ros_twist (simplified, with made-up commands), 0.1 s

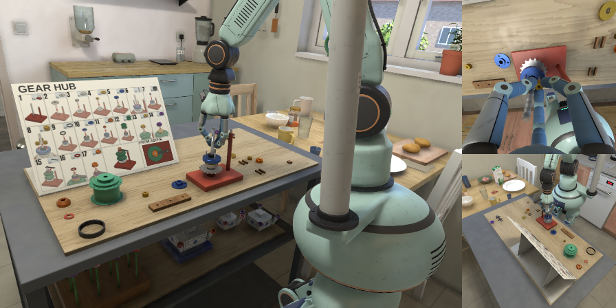R 330 106 134, 1 1 -100, -67 -74 -1, 9, tips 0 -12 146, 10 6 146, -12 7 146. Base. Camera -295 715 466, 62 -68 -39, -71 -70 8

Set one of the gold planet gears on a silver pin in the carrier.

twist: {linear: {x: -0.001, y: -0.001, z: -0.014}, angular: {x: -0.09, y: 0.01, z: 0.00}}
gripper: {position: 0.000}
thumb: {thumb_x: 0.000, thumb_y: 0.000, thumb_z: 0.000}
index: {index_x: 0.000, index_y: 0.000, index_z: 0.000}
middle: {middle_x: 0.000, middle_y: 0.000, middle_z: 0.000}
cmd_vel: {linear: {x: 0.000, y: 0.000}, angular: {z: 0.00}}
